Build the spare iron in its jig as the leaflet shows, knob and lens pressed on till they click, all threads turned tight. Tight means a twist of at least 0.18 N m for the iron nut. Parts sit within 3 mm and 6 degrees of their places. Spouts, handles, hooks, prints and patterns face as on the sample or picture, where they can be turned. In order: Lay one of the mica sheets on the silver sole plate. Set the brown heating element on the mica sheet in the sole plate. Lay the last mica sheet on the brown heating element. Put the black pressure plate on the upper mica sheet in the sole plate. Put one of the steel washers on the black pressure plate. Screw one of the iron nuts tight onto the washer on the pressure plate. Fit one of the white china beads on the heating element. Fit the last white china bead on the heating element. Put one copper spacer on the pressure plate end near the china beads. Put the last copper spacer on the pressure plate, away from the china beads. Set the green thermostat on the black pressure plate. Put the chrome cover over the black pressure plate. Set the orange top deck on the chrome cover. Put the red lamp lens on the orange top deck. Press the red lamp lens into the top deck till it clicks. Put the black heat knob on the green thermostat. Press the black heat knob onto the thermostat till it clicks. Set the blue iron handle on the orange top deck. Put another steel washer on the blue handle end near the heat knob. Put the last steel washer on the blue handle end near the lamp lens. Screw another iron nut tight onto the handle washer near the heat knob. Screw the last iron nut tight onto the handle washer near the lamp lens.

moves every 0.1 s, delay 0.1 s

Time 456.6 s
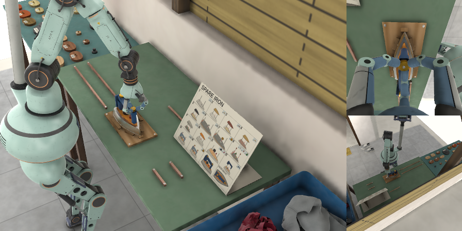C540 R458780599500600500400500497020t500482632i515508632m484510632e408647606

R500498500500475500500t500499500i501501500m499500500
R500499500500456500500t500497500i503502500m497502500
R500499500500447500500t500497500
R500500500500445500500
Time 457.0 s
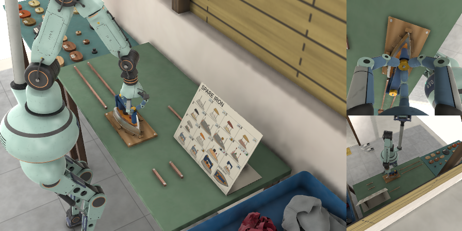C540 R458780599500600500408500462023t500480632i516510632m483510633e407647606

R500500500500446500500i502501500
R500500500500445500500m499500500
R500500500500444500500
R500500500500445500500i501500501
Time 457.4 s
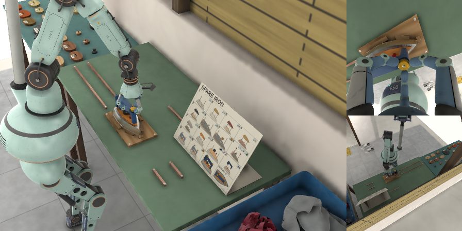C540 R458780599500600500466500406028t500478632i518511632m481512633e407647606

R500500500500445500500
R500500500500445500500
R500500500500444500500
R500500500500445500500
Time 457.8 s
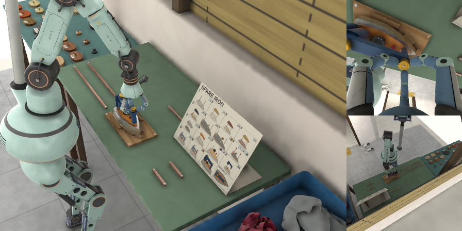C540 R458780599500600500547500412029t500478632i519511633m481512633e407647606

R500500500500444500500
R500500500500445500500
R500500500500445500500
R500500500500445500500
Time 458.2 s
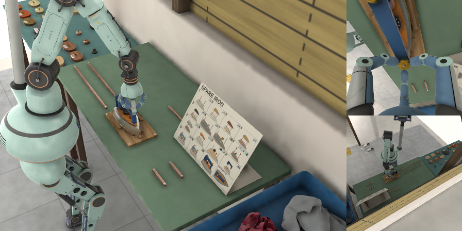C540 R458780599500600500597500476029t500478632i519511633m480512633e407647606

R500500500500444500500
R500500500500444500500
R500500500500445500500
R500500500499445500500
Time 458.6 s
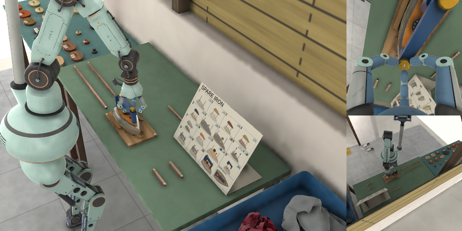C540 R458780599500600500583500556029t500478632i519511633m480512633e407647606

R500500500499445500500
R500500500500445500500
R500500500500445500500
R500500500500445500500
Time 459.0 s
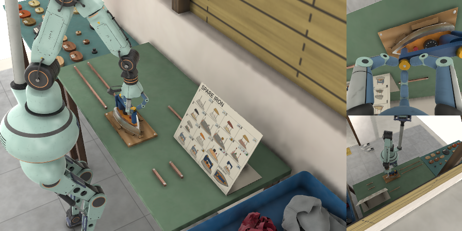C540 R458780599500600500515500599029t500478632i519511633m480512633e407647606

R500500500500446500500
R500500500500445500500
R500500500500445500500
R500500500500448500500
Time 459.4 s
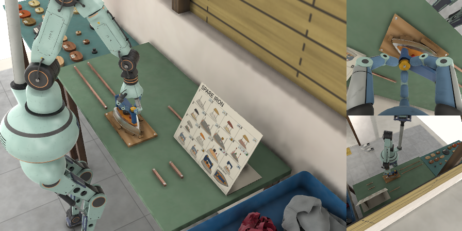C540 R458780599500600500437500577029t500478632i519511633m480512633e407647606

R500500500500469500500
R500500500500488500500
hold
hold
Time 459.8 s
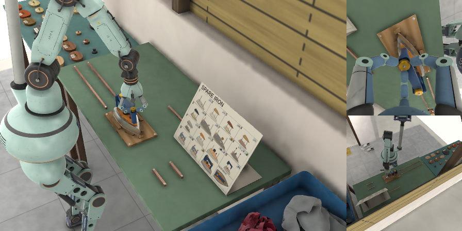C540 R458780599500600500407500537029t500478632i519511633m480512633e407647606

hold
hold
R499501500
hold
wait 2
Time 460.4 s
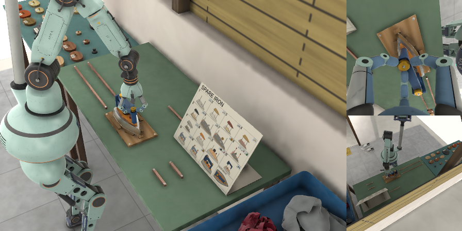C540 R457780599500600500407500538029t500478632i519511633m480512633e407647606

R500501500500501500500t500505501i495498500m504497500
R500501499500506500500
R500501499500523500500i495497500m505497500
R500501500500541500500t500499500i495497500m500500499
R500500500500550500500t500500499i499499499m502498499
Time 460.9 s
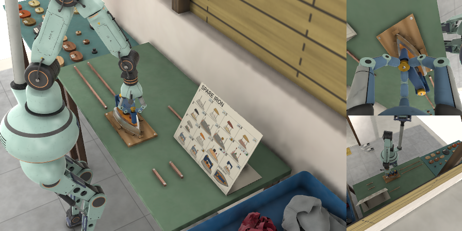C540 R457780599500600500419500559022t500482633i515509633m483511634e408647606

R501500500500551500500t500503498i496498497m505496497
R501500500500552500500t500506496i493496494m509494494
R501500500500551500500t500507496i490495493m510492493
R501500499500552500500
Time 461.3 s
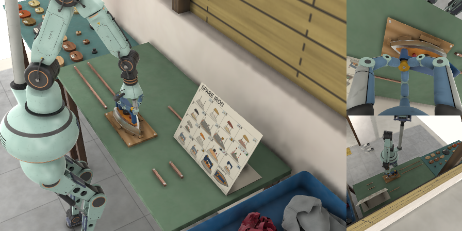C540 R457781599500600500474500597020t500482632i515508633m484511633e408647606

R501500499500552500500
R501500499500552500500t500505497
R501500499500551500500
R501499498500552500500i491496494
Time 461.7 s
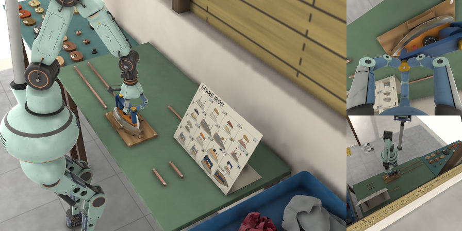C540 R457781599500600500558500582020t500483632i515508632m485511632e408647606

R501499498500552500500
R501500498500551500500
R500500498500551500500
R500499498500552500500
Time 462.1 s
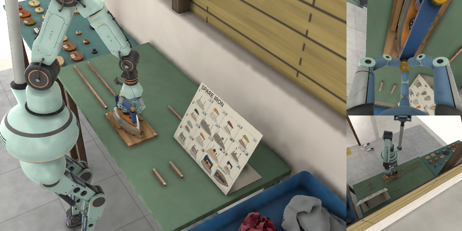C540 R458781599499600500596501528020t500483632i516507632m485511632e408647606

R500499498500551500500
R500500498500552500500
R500500499500552499500i489497494m507493495
R499499499500552499500
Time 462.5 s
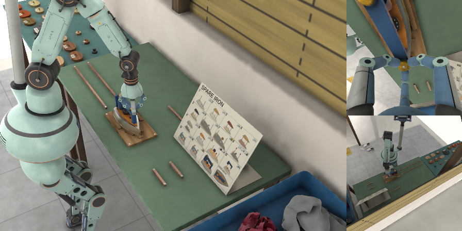C540 R458781599499600500588501452020t500482632i516507632m485511632e408648606

R499499499500551500500
R499499499501552500500
R499500499500552500500
R499499499500551500500
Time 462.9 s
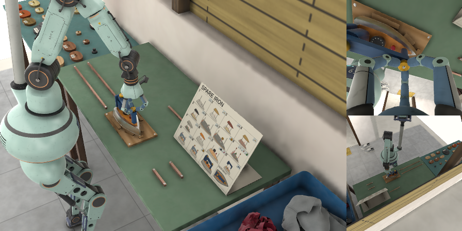C540 R458781599500600500528500404019t500482632i515507632m485510632e408647606

R499499499500552500500
R499499499500551500500
R499499500500551500500
R499499500500552500500
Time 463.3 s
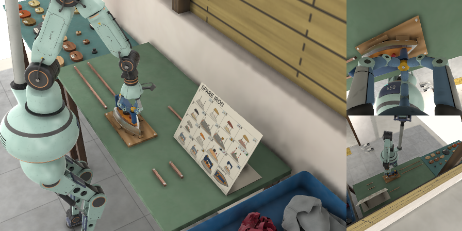C540 R458781599500600500453500412019t500482632i515507632m485510633e408647606

R499499500500552500500
R499499500500552500500
R500499500500548500500
R500499500500530500500
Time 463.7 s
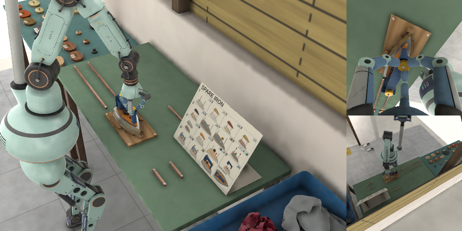C540 R458781598500600500405500470019t500482632i514507632m484510633e408647606

R500499500499511500500
Ri493498496m507495495
Rt500505497i495498497m506496496
Rt500503498i496499498m505497497
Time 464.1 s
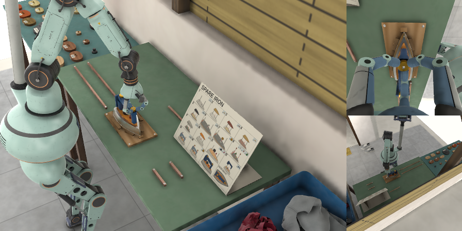C540 R457781598500600500400500497019t500482632i514507632m484510633e408647606

R500499500500499500500t500501499i498499499m502499499
R500499500500494500500t500499500i501500500m499500500
R500499500500475500500t500497500i502501500m497501500
R500499500500456500500t500496500i503502500
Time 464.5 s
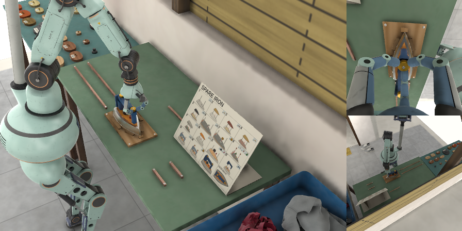C540 R458781598500600500401500488022t500481632i515508633m483511633e408647606

R500500500500447500500m498501500
R500500500500445500500i502501499m499501500
R500500500500444500500i502501500m499500500
R500500500500445500500i502501500
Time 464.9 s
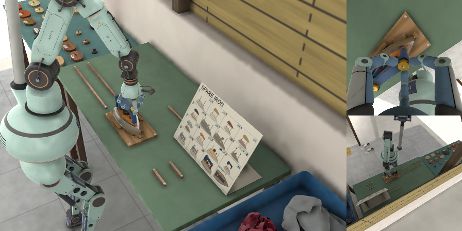C540 R458780598500600500439500421028t500477632i518510632m481512633e408647606

R500500500500445500500i501501500
R500500500500445500500t500501500i501501500
R500500500500444500500
R500500500500445501500
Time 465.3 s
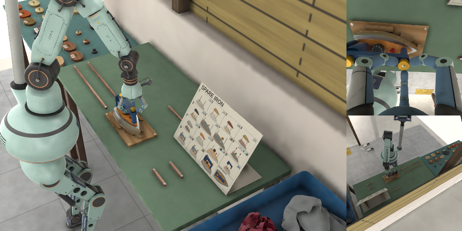C540 R458780599500600500518500402029t500477632i519511633m480512633e407647606

R500500500500445501500
R500500500500445500500
R500500500500445500500
R500500500500444500500
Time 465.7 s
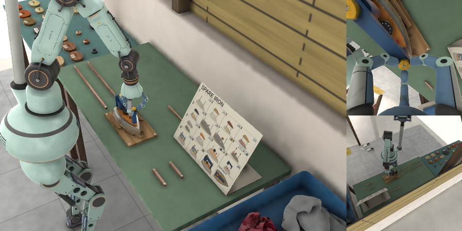C540 R458780599500600500584500446029t500478632i520511633m480512633e408647606

R500500500500444500500
R500500500500445500500
R500500500500445500500
R500500500500445500500
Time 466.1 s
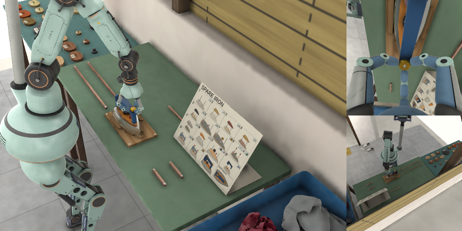C540 R458780599500600500596500527029t500478632i520511633m480512633e407647606

R500500500500445500500
R500500500500445500500
R500500500499445500500
R500500500499445500500
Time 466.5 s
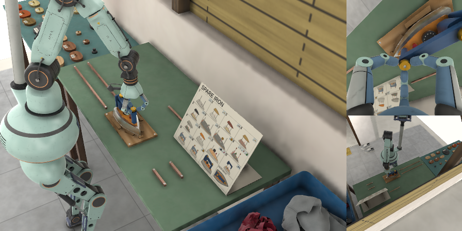C540 R458780598500600500545500589029t500478632i520511633m480512633e407647606

R500500500500444500500
R500500500500445500500
R500500500500445500500
R500500500500445500500
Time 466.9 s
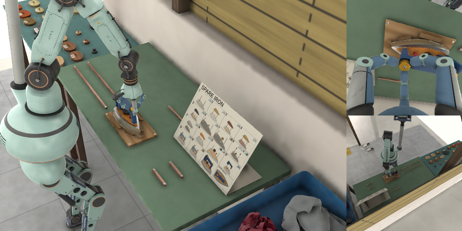C540 R458780599500600500464500593029t500478632i520511633m480512633e407647606

R500500500500445500500
R500500500499448500500
R500500500499467500500
R500500500500489500500
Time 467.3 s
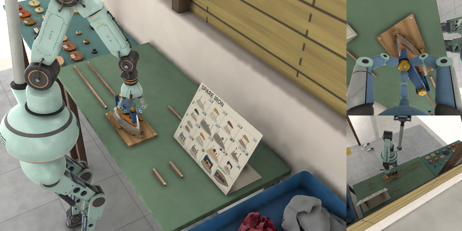C540 R458780599500600500409500541029t500478632i520511633m480512633e408647606

hold
hold
R500501500500501500500t500505500i495498500m505497499
R500501500500506500500
